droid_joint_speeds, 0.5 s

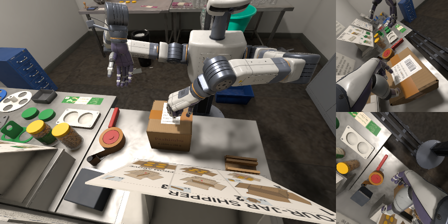R joints 136 76 -89 110 -78 111 33, 446 -409 278, 87 0 -50, -49 -7 -87, 80, tips 15 -1 124, 21 94 125, 4 94 126, -13 95 122, -27 94 107. L joints 114 5 -90 68 126 -67 -25, 522 -148 193, 0 0 -100, -4 100 0, 31, tips 15 -15 125, 16 -79 126, 7 -43 74, -10 -40 66, -21 -39 59. Torso joints 444. Base. Camera 883 -111 635, -63 -14 -76, -16 99 -5

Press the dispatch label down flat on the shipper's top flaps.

[0.00, 0.01, 0.00, 0.00, 0.00, 0.00, 0.00, 0.17, 0.000, 0.000, 0.000, 0.000, 0.000, 0.000, 0.000, 0.000, 0.000, 0.000, 0.000, 0.000, 0.000, 0.000, 0.000, 0.21, 0.40, 0.09, 0.21, 0.17, -0.27, -0.02, 0.43, 0.000, 0.010, 0.000, -0.001, -0.010, 0.000, 0.000, 0.000, 0.000, 0.000, 0.000, 0.000, 0.000, 0.000, 0.000, 0.001, 0.000, 0.000, 0.000]
